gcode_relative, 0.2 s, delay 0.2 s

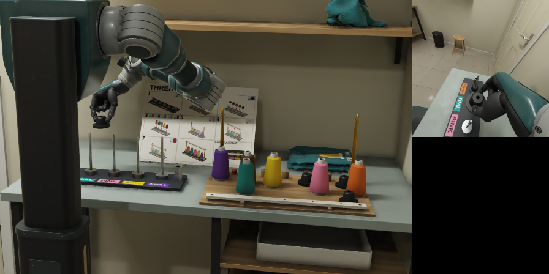R 484 76 203, -38 8 -92, 21 98 0, 17, tips 15 23 124, 15 66 125, 7 45 63, -10 43 56, -22 41 51. Base. Camera -1160 -482 602, 96 13 -26, 14 -99 2

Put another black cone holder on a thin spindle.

G91 G1 X-0.6 Y7.6 Z-4.2 A0.4 B0.0 C1.2 S2.0
